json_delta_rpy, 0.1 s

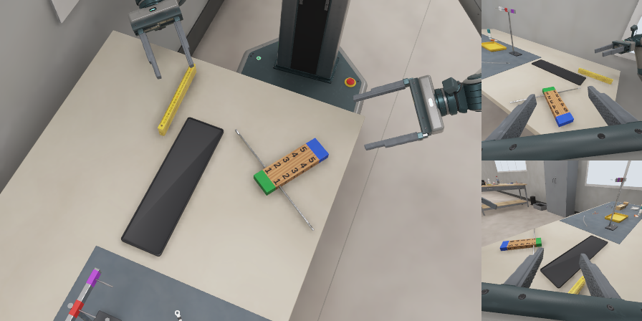R 600 -230 180, 72 60 -35, 60 -79 -13, 75. L 617 258 196, 37 -86 -35, -84 -47 28, 108. Camera 1353 200 1289, -44 -15 -88, -32 95 0

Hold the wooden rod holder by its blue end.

{"right": {"position": {"x": 2.0, "y": 18.2, "z": -5.1}, "rotation": {"roll": -2.2, "pitch": 2.8, "yaw": -0.7}, "grip": 0.38}, "left": {"position": {"x": -1.6, "y": -11.9, "z": -11.3}, "rotation": {"roll": 3.4, "pitch": 1.3, "yaw": 1.3}, "grip": 0.77}}
